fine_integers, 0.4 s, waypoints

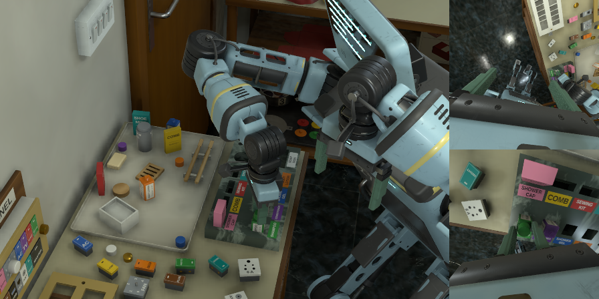R 364 -136 82, 0 0 -100, -30 -95 0, 32. L 399 159 434, 0 -1 -100, 21 -98 1, 110. Base. Camera 1053 807 1255, -40 -65 -64, -86 51 3
36416,-13570,8205,31042,-4783,16,3196,39888,15949,43393,31177,3391,42,11000,0,0,0

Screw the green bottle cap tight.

36403,-13597,8186,31049,-4815,23,1896,39888,15933,43379,31177,3392,39,11000,-7,6,-1
